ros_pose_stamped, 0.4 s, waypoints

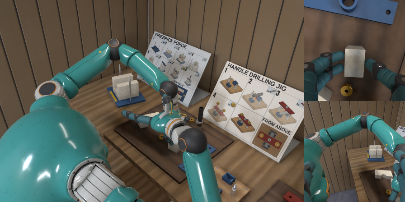R 301 -92 362, 1 99 -14, 100 -2 -1, 126, tips 0 -75 146, 12 74 147, -12 74 147. L 490 -3 67, 6 -17 -98, -95 -32 -1, 33, tips 0 25 145, 12 -24 147, -12 -25 147. Base. Camera -75 -728 895, 43 70 -57, 85 -53 0
right_pose: {position: {x: 0.3010, y: -0.0920, z: 0.3624}, orientation: {x: -0.542, y: -0.527, z: -0.463, w: 0.462}}
right_gripper: {position: 0.1261}
right_thumb: {thumb_x: 0.0000, thumb_y: -0.0749, thumb_z: 0.1456}
right_index: {index_x: 0.0115, index_y: 0.0736, index_z: 0.1467}
right_middle: {middle_x: -0.0115, middle_y: 0.0736, middle_z: 0.1467}
left_pose: {position: {x: 0.4901, y: -0.0027, z: 0.0670}, orientation: {x: 0.809, y: -0.581, z: 0.075, w: 0.051}}
left_gripper: {position: 0.0330}
left_thumb: {thumb_x: 0.0000, thumb_y: 0.0254, thumb_z: 0.1454}
left_index: {index_x: 0.0115, index_y: -0.0244, index_z: 0.1471}
left_middle: {middle_x: -0.0115, middle_y: -0.0249, middle_z: 0.1468}
base: {forward: 0.0000, left: 0.0000, turn_left: 0.000}

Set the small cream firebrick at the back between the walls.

right_pose: {position: {x: 0.3006, y: -0.0919, z: 0.3627}, orientation: {x: -0.542, y: -0.527, z: -0.463, w: 0.462}}
left_pose: {position: {x: 0.4900, y: -0.0028, z: 0.0631}, orientation: {x: 0.809, y: -0.581, z: 0.076, w: 0.051}}
left_gripper: {position: 0.0109}
left_thumb: {thumb_x: 0.0000, thumb_y: -0.0051, thumb_z: 0.1317}
left_index: {index_x: 0.0115, index_y: 0.0011, index_z: 0.1373}
left_middle: {middle_x: -0.0115, middle_y: -0.0001, middle_z: 0.1379}
